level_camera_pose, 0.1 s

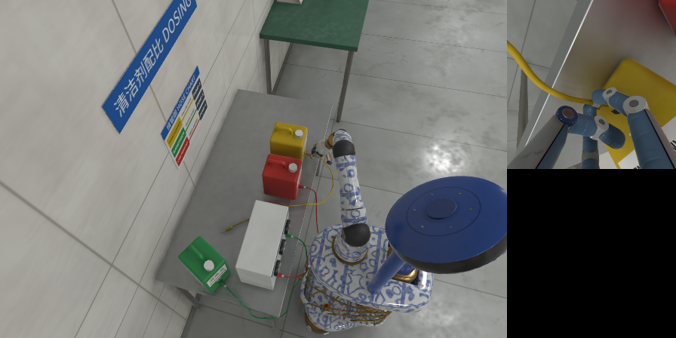R 206 1708 1132, -48 87 14, -83 -50 26, 16, tips 0 28 103, 10 3 146, -10 3 146. Base. Camera 2559, -6 85 53, 100 8 0
R551927533452587514417450526016t500500500i500500500m500500500 B500500500

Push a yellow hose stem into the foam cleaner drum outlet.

R551927533452587514417450526001t500500499i484496492m517496491
